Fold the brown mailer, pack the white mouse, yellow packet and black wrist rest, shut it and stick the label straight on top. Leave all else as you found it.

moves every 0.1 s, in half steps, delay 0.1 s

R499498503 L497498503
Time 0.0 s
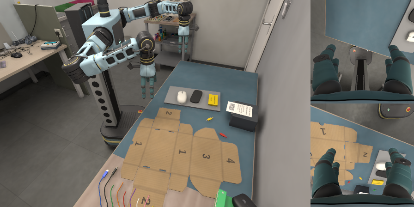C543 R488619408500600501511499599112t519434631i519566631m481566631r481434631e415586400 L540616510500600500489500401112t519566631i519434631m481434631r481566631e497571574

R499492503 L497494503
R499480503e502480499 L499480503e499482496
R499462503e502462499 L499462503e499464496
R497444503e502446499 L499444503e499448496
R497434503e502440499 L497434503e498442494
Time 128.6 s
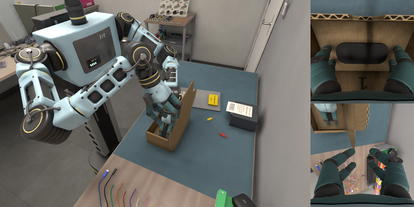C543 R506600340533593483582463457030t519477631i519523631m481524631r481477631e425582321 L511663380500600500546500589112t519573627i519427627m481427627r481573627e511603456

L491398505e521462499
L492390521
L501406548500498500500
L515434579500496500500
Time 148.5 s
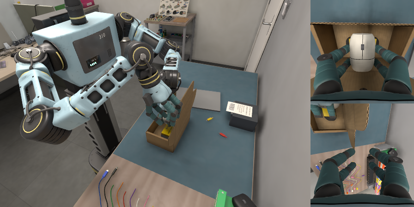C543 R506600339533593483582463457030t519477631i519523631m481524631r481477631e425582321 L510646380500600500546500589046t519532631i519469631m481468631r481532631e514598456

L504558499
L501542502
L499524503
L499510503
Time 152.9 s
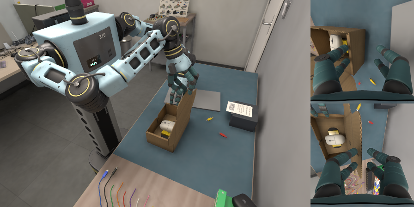C543 R525597372531593483582464456019t519483631i519518631m481518631r481481631e448573342 L523649414477587456540550576059t519538631i519462631m481462631r481538631e510597510

R496518499502500499500t500506500i500494500m500494500 L498510501m500501500
R497510499t500506500i500494500m500494500r500505500
Rt500506500i500494500m500494500r500505500 Li500503500m500504500
Rt500506500i500494500m500494500r500505500 Li500504500
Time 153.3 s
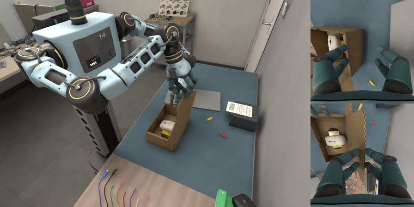C543 R525601372531593483582465456006t519490631i519512631m481512631r481486631e448575342 L523651414476586455541551576062t519538631i519459631m481459631r481538631e510598510

Rt500501499i500496499m500494499r500505500 Lm500505500
Rt500500499i500499499m500499499r500505500 Li500505501
R497500499499500498500r500505500 Li500505501m500506500
R494502500495500491500t500506498i500492497m500492497r500505498 Li500506501
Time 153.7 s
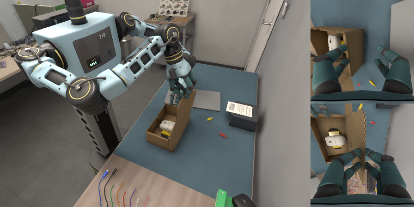C543 R525601372531594483582465456002t519491632i519509632m481509632r481491631e448576342 L523651414476586455541551576062t519538631i519460631m481460631r481538631e510598510

R490504503491500484500t500514494i500479490m500479490r500516491 Lm500506500
R489506504489500478500t500520489i500469481m500468481r500526483 Lm500507500
R487508504487500475500t500521488i500467478m500467478r500529480 Li500507500
R484508508483500468500r500528481
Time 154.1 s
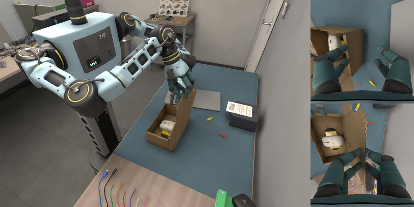C543 R524601373538590480580457458000t519494631i519508631m481508631r481494630e446577340 L523651414476586455541551575061t519538631i519460631m481460631r481538631e510598510

R480510509479502463500 Lm500507500
R475512513478500459500r500527482 Li500507501m500507501
R471516514477500455500e472516473
R467520515477500455500
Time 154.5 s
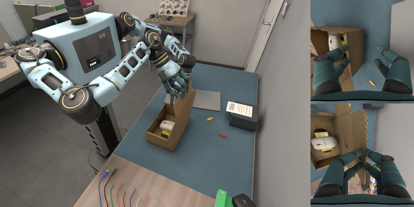C543 R522602374555578470569438463000t519494630i519508631m481508631r481494630e443580336 L523651414476586455541551575060t519538631i519461631m481461631r481538631e510598510

R465526516477500455500
R466534518477500455500 Lm500507500
R468542517477502455500 Li500507500
R469552514477502457500
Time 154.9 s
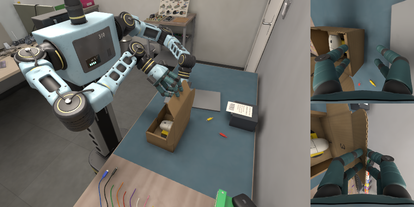C543 R517604377573557461550418473000t519495630i519508631m481508632r481495629e439583333 L523651414476586454541552575060t519538631i519461632m481462631r481538631e510598510

R475556513477500457500t500518490i500467477m500466477r500525484
R480560509477500457500e497532511
R485562507477500457500i500468478m500468478r500526482e504530518
R490562503477500455500
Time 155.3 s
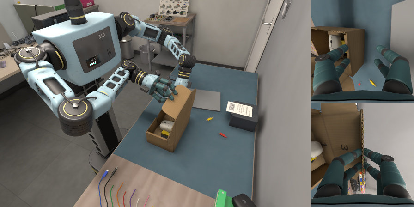C543 R513612379584531455527405485000t519494630i519506630m481507631r481494630e438589333 L523651414476586454541552575060t519538631i519462631m481462631r481538631e510598510

R498560501477500455500t500520488i500470480m500469479r500528481
R503558497477500455500
R509554495476500458500e494558533 Lm500507499
R514548491476498458500i500472482m500471481r500530480e484568535 Li500507499
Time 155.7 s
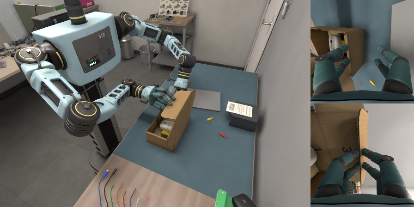C543 R512620379588501452501400499000t519493631i519505630m481506630r481493631e439595338 L523651414476586454541552575060t519538631i519462631m481462631r481538631e510598510

R514542491479498461500e477570533
R511532494484498471500e481552525
R503518497492498488500e485530513 Li500506500m500506500
R498498501506500511500t500522487i500473483r500531478e482510489
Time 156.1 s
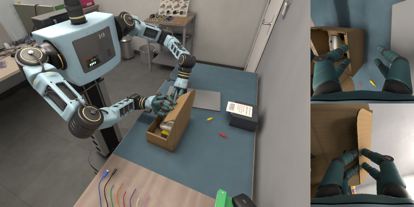C543 R514626378585474454477403512000t519492631i519505629m481505630r481492631e436605343 L523651413476586454541551575059t519538631i519462631m481462631r481538631e510598510

R494480502516500529500 L499504503
R492472502521500539500 L497484503
R492470502521498539500 L498456507
R492478502516498529500i500474484m500473483r500532477 L501418516i500505500m500505500
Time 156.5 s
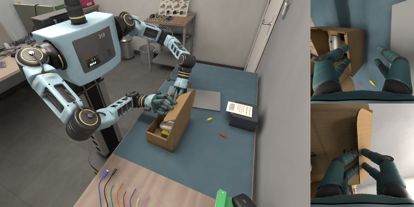C543 R514624378587485452487401507000t519492631i519505629m481505630r481492631e434605341 L523650414476586455541551576058t519538631i519463631m481463631r481538631e510598510

L506390523i500498500m500498500
L512374523501504497500i500495500m500495500
L518370517499510496500e518454503
R500502500501500502500 L526370502498520492500
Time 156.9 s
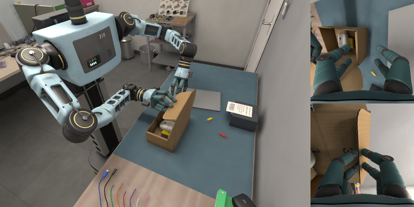C543 R513622379588499452499400500000t519492631i519505629m481505630r481492631e433604338 L523637416477587456541550576055t519538631i519466631m481466631r481538631e511591513

L533376485496528489500
L539392460498534486500
L543414439496538482500
L546442422496542480500
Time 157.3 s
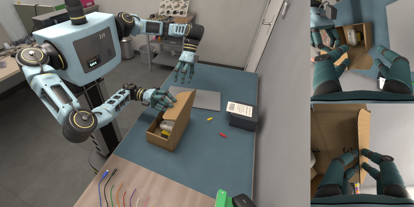C543 R513621379588499452500400500000t519492631i519505629m481505630r481492631e433604338 L529614416476587458554548569059t519538631i519463631m481463631r481538631e516587507

L545464412496542480500
L538492399496536482500
Rt500523487i500475485m500473484r500532476 L531514395495528485500
L519546418497518490500
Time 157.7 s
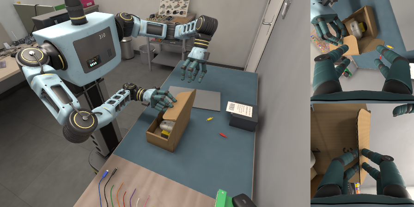C543 R513621379588499452500400500000t519492631i519505629m481505630r481492631e433604338 L537607402475589462573543553059t519538631i519463631m481463631r481538631e522586488

L509566451
R498502501 L502568480499502496500
L498554494
L498532501
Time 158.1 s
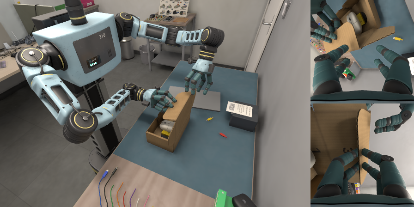C543 R513622379588499452500400500000t519492631i519505629m481505630r481492631e433604338 L540615391475589463579541546059t519538631i519463631m481463631r481538631e522589478

L498514501
hold
hold
Rt500523486i500475486m500474484r500533475 Li500502501
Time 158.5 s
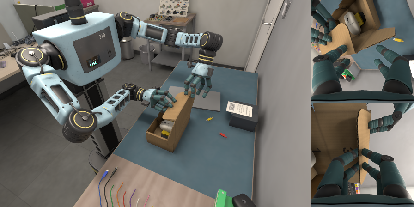C543 R513622379588499452500400500000t519492631i519505629m481505630r481492631e433604338 L540618391475589462579541546061t519538631i519460630m481463631r481538631e522590479

Li500503501
Rt500512494i500487494m500486493r500518489
Rt500500501i500500499m500499500r500499500
R498502501t500498500i500502500m500502500r500498500 Li500504501
Rt500496500i500504500m500504500r500497500
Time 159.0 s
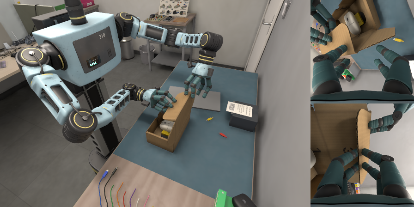C543 R513622379588500452500400500000t519490632i519506630m481506630r481490632e433604338 L540619391475589462579541546061t519538631i519460630m481463631r481538631e522590479

Rt500491498i500511500m500511500r500491499
Rt500477498i500527500m500527500r500477498 Li500505501
R497498499t500476499i500529501m500530500r500473499
Rt500481500i500522501m500522501r500480500 Li500505501
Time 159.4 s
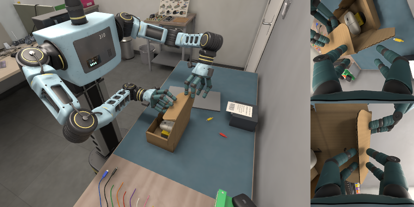C543 R513622379588500452500400500031t519475631i519522630m481522631r481477631e433604338 L540619391475589462579541546061t519538631i519460631m481463631r481538631e522590479

Rr500490500 Li500506501
Rt500497500
Li500506501
hold
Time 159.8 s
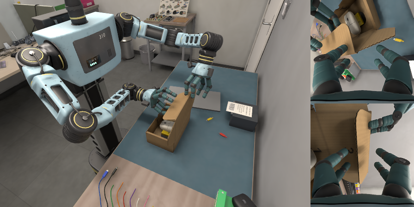C543 R513622379588500452500400500059t519462631i519538631m481538631r481462631e433604338 L540619391475589462579541546061t519538631i519461631m481463631r481538631e522590479

Li500506501
hold
R496500501 Li500506501
R494500502
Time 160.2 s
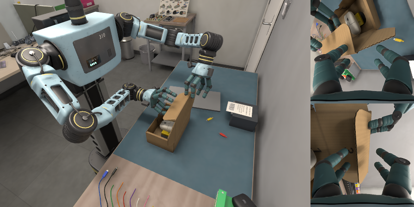C543 R513622379588500452500400500060t519462631i519538631m481538631r481462631e433604338 L540619391475589462579542546060t519538631i519461631m481463631r481538631e522590479

R487500506504500507500
R475500513511500522500e496496495 Li500507500
R467496515519500532500e495494491
R466486518521500539500e497492490
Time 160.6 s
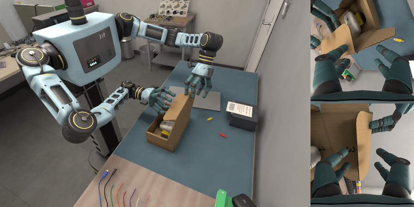C543 R510622380588508453507400497060t519462631i519538631m481538631r481462631e432604338 L540618391475589462579542546060t519538631i519462632m481463631r481538631e522590479

R475474514522500541500e502490493
R486460509523500543500e507486496
R495452504523500543500e511482496
R498446501523498543500e515480499
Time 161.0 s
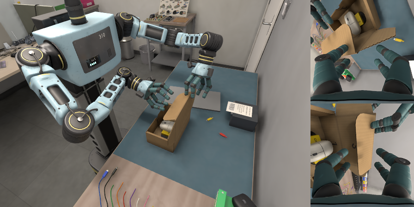C543 R507618383583534455530406484060t519462631i519538631m481538631r481462631e432602337 L540618391475589462579542546059t519538631i519462631m481463631r481538631e522590479

R504448492515490539500e509474489
R510456480506476532500
R515466468497466524500
R519472460492458515500
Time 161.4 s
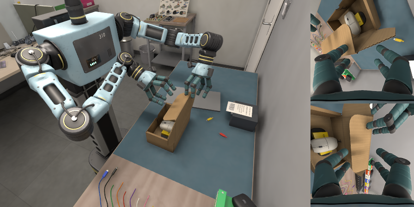C543 R508611381576555465552417480060t519462631i519538631m481538631r481462631e433598335 L540619391475589462579542546060t519538631i519462631m481463631r481538631e522590479

R521476455489456512500
R521478455489454510500
R521480455489454510500 Li500506500
R521482455489454510500
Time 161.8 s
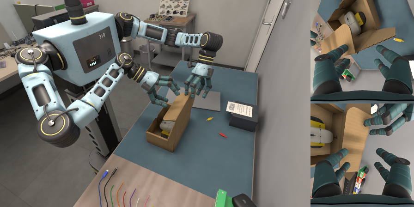C543 R511607374578560481561421499060t519462631i519538631m481538631r481462631e426593326 L540619391475589462579542546059t519538631i519462631m481463631r481538631e522590479

R519484456489454510500
R518486458489454510500
R517488461489454510500 Li500506500
R513490464489454510500
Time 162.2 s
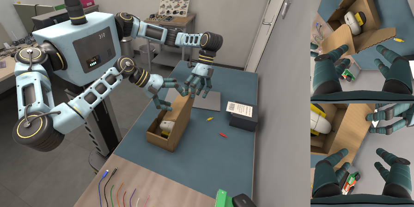C543 R515605368577564498563425521060t519462631i519538631m481538631r481462631e418587319 L540619391475589462579541546059t519538631i519462631m481463631r481538631e522590479

R510492465487454511500e477464482
R508496468487454511500
R506498468487454511500
R505500471489454510500 Li500505500
